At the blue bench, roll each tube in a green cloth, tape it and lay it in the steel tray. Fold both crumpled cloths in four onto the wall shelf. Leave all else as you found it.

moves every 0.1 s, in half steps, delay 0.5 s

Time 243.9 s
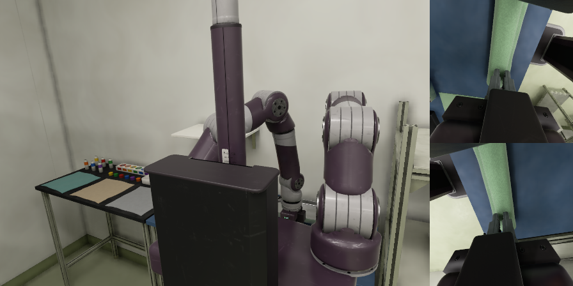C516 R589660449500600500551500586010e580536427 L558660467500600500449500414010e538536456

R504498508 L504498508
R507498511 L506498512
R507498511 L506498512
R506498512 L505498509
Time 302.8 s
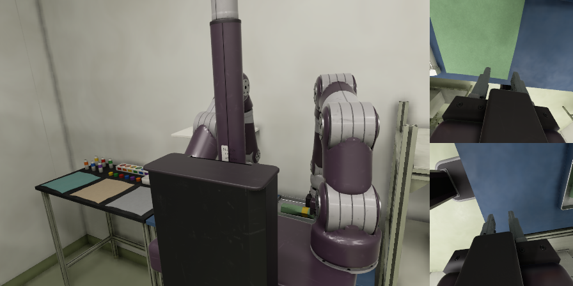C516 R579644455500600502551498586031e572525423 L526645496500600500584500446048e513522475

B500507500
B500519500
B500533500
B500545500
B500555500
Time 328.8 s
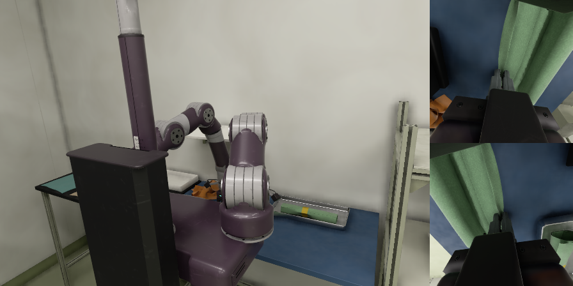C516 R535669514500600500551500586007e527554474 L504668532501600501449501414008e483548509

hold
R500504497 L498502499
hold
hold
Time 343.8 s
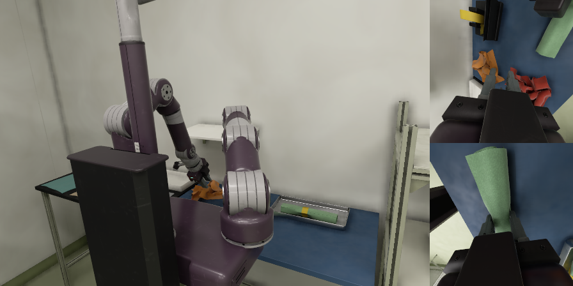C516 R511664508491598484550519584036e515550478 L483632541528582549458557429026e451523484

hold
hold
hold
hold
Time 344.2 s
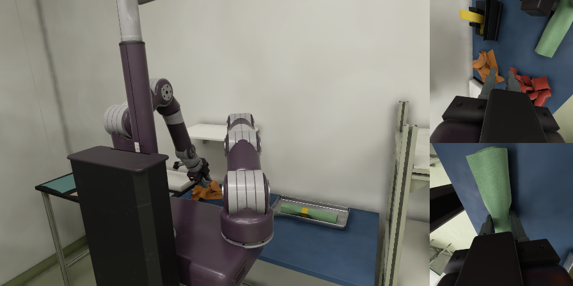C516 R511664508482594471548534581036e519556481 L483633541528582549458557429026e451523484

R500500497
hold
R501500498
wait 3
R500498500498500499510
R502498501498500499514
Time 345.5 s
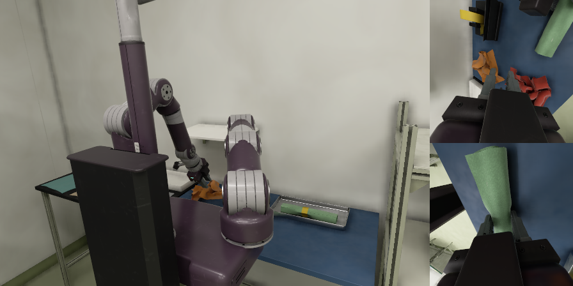C516 R511664508483594470548535581046e519557481 L483633541528582549458557429026e451523484

hold
hold
R502488501501500498500
R503478505503500497500
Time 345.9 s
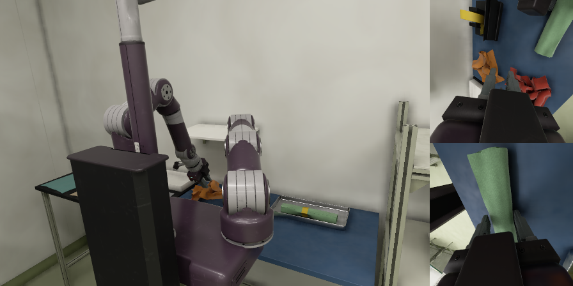C516 R512664509482594470548535581054e519556481 L483632541529582549458557429026e451523484

R508468506505500497500
R510462503507500498496
R517460498509500495500
R527464486512500492490
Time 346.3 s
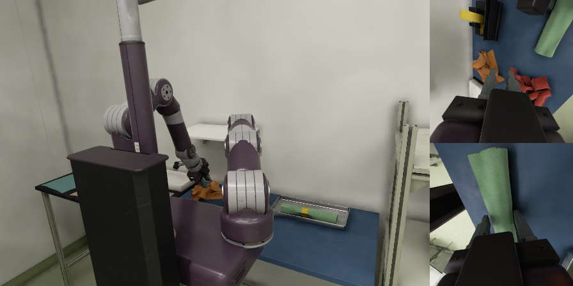C516 R512663509482594470548535581054e519556481 L483633541528582549458557429026e451523484

R550468466516500490500
R571470450520500488489
R582472443520500488500
R582474443516500490488
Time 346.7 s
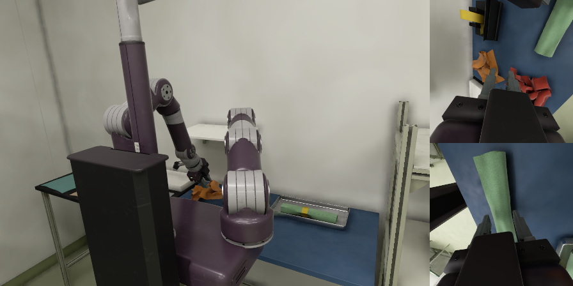C516 R514655510485596475549529582050e519548478 L483633541529582549458557429026e451523484

R578478445513500490500
R574480446510500490493
R561484456509500492500
R544490468505500494500
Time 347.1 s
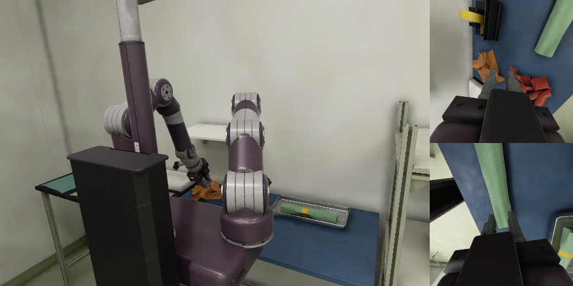C516 R525650503492599487551515585029e523538471 L483633541529582549458557429026e451523484

R524496483
R508498493500500497500
hold
hold
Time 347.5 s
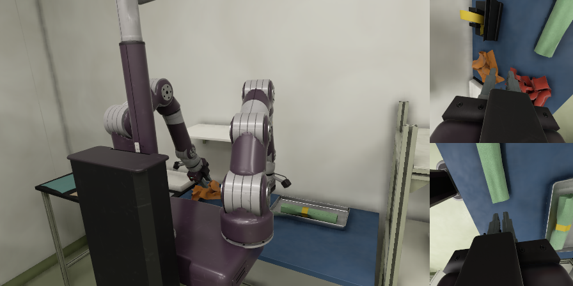C516 R543645491498600499551502586010e532526459 L483632541529582549458557429026e451523484

L515494497503500500500
L534490496504500498500
L552490499504500498500
L564490503505500497500
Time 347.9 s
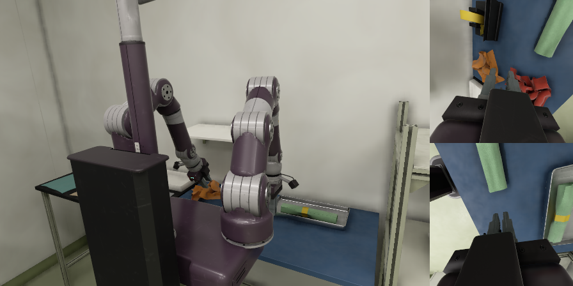C516 R546645489500600499551500586010e534526458 L483633541528582549458557429026e451523484

L565494509505500497500
L563496515504500495500
L558502521
L553508527
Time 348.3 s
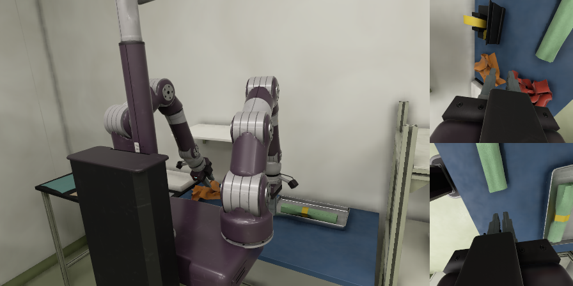C516 R546644489500600499551500586010e534526458 L490631541529581551459559430026e454523483

L541512525
L528514520
L515508510
hold
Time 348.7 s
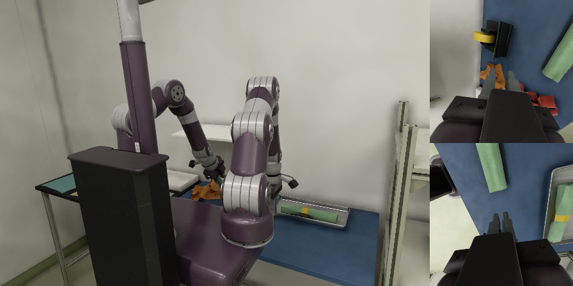C516 R546645489500600499551500586010e534526458 L503631544530579553460561431026e462525486

hold
hold
hold
hold
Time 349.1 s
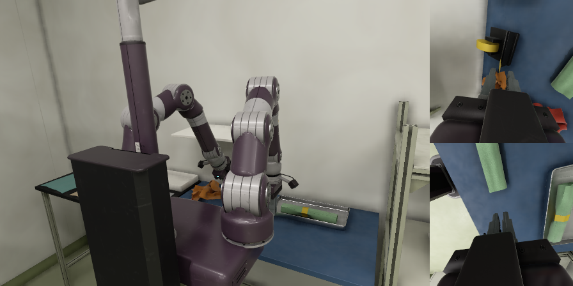C516 R546645489500600499551500586010e534526458 L510634549530579553460561431026e467529490

L497498500
L497498500
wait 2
L500502503
L502508507503500500496
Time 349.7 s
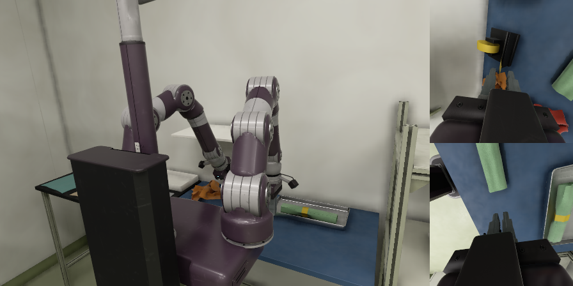C516 R546645489500600499551500586010e534526458 L510634549531579553460561432026e467529490

L505514509
L507516513500500500500
L509520515
L509520515
L505516509
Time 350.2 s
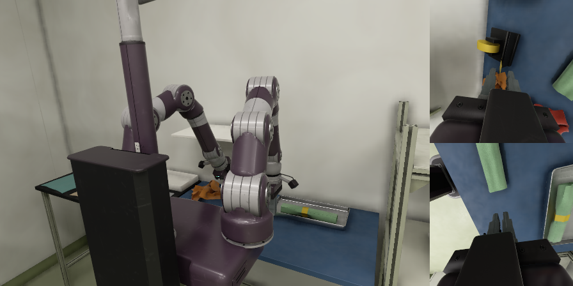C516 R546644489500600499551500586010e534526458 L510634549531579553460561432026e467530491

L503508505500500500497
L502502501500500500497
L500500500
hold
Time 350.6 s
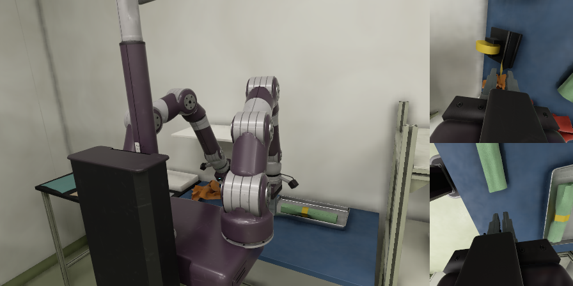C516 R546645489500600499551500586010e534526458 L512639553531579553460561432022e470535494

hold
hold
hold
L498498499501500498491
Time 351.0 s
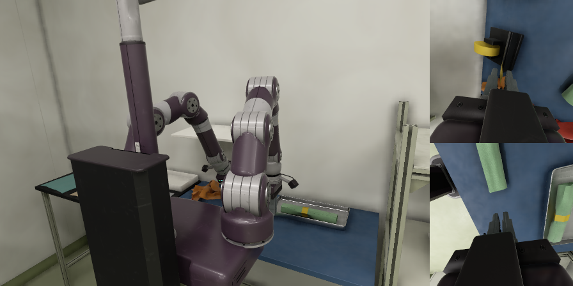C516 R546645489500600499551500586010e534526458 L513641554531579553460561432019e470536495

hold
L498498499500500500500
hold
L500498497500500500490
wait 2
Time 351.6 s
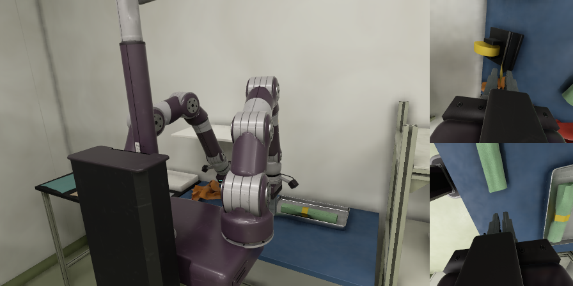C516 R546645489500600499551500586010e534526458 L513641554531579553460562432010e470536495

hold
hold
hold
hold
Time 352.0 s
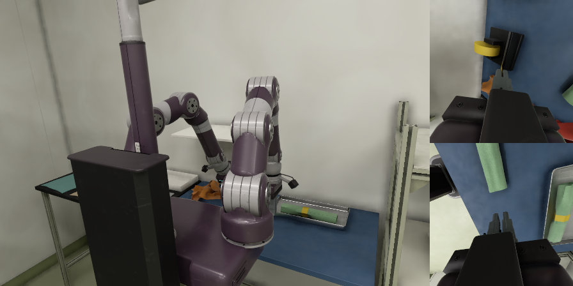C516 R546645489500600499551500586010e534526458 L513641555531579553460562432002e470536495

hold
hold
hold
hold
L498496496
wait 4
L501494498
L503490503
L503488505
L505484507
L507482508
L507478508
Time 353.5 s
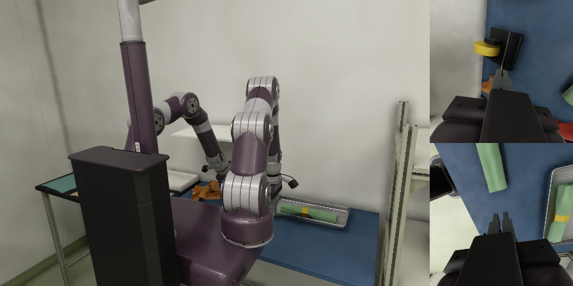C516 R546645489500600499551501586010e534526458 L513641555531579554460562432002e470536495

L505476504
L505476504
L502478504
L500478503
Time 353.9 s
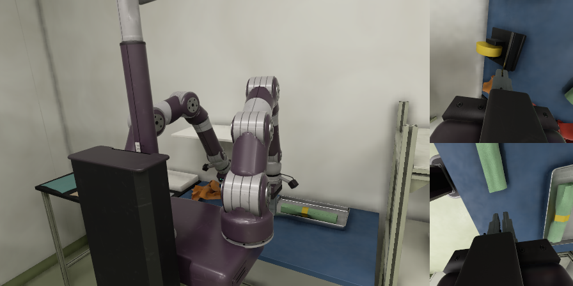C516 R546645490500600499551501586010e534526458 L514640556531579553460561432002e471535496

L500478500
L500482500
L498486499
L500488500
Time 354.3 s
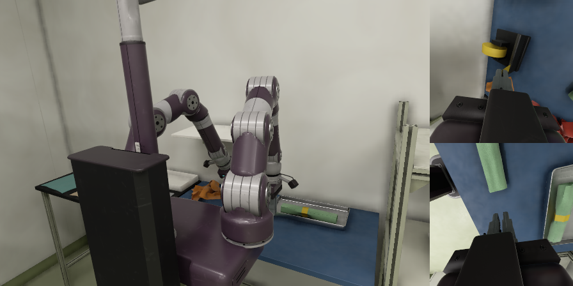C516 R546644489500600499551500586010e534525458 L515636558531579553460562432002e471534496

hold
hold
hold
hold
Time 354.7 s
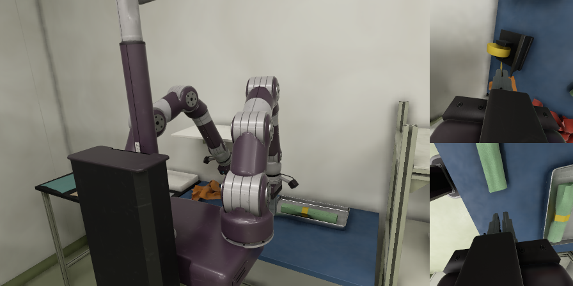C516 R546645489500600499551500586010e534526458 L515632558531579554460562432002e470531496

hold
L494496482
L489496466
L485496445
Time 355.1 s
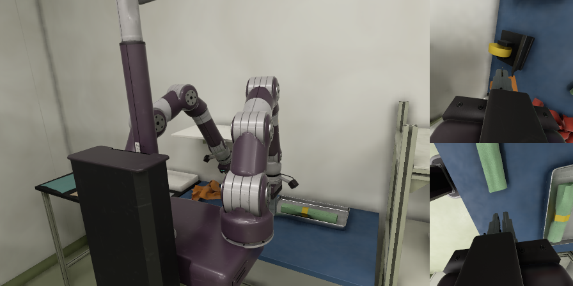C516 R546645489500600499551500586010e534526458 L515631559531579553460562432002e470530495

L484498431
L486500422500500500500
L491506418
L498518416503500500500
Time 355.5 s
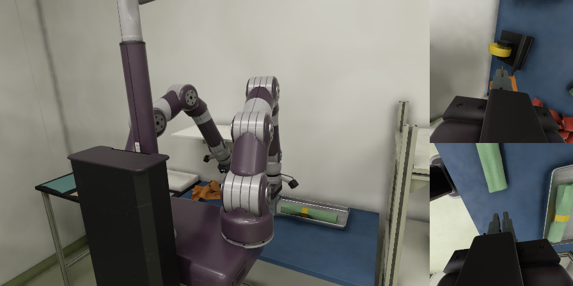C516 R546645489500600499551501586010e534526458 L515631557531579554460562432002e470529495

Re502500501 L503528413504500498500e517514460
L505534417503500497500
L503534426503500497500
L498530439505502497500
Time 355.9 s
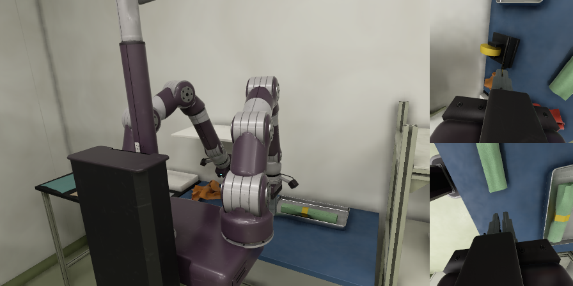C516 R546644489500600499551501586010e534526458 L512630544531578554461562432002e468526487

L495528449505502497500
L494528457503500497500
L494528459504500498500
L493528464504500498500
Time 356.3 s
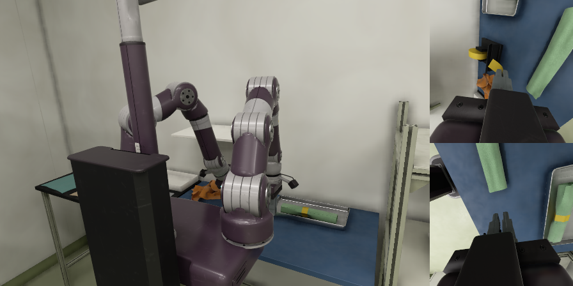C516 R546645489500600499551501586010e534526458 L513636526532576556462564434002e472527478

L493526471505500497500
L495520481
L496514489
L497506495501500498500
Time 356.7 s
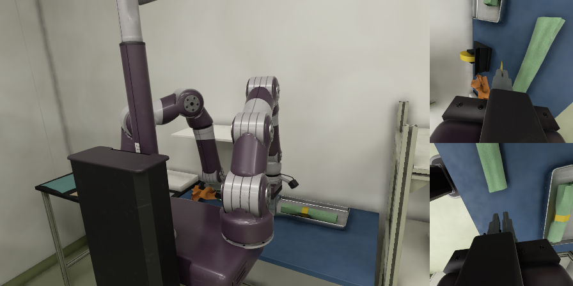C516 R546645489500600499551500586010e534526458 L512642515534574558463567436002e477532473

hold
hold
hold
hold
